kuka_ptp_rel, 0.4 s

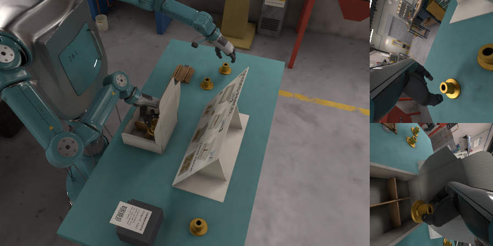R joints 51 30 -80 121 13 -88 45, 409 -80 122, 18 -29 -94, 85 52 0, 15, tips 16 25 124, 15 66 126, 6 45 62. L joints 44 44 -46 73 35 -49 4, 589 399 78, 9 33 -94, -96 27 0, 29, tips 15 -16 124, 15 -78 125, 6 -44 74. Torso joints 446. Base. Camera 727 -762 1057, -18 60 -78, 96 27 -1

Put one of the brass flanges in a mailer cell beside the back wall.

R: PTP_REL {A1 -4.23, A2 -0.76, A3 -2.53, A4 -6.08, A5 -5.59, A6 6.22, A7 1.18}
R: GRIP(0.6)
L: PTP_REL {A1 -1.76, A2 -3.04, A3 -0.57, A4 -6.44, A5 -1.63, A6 5.75, A7 -0.86}
L: GRIP(28.7)
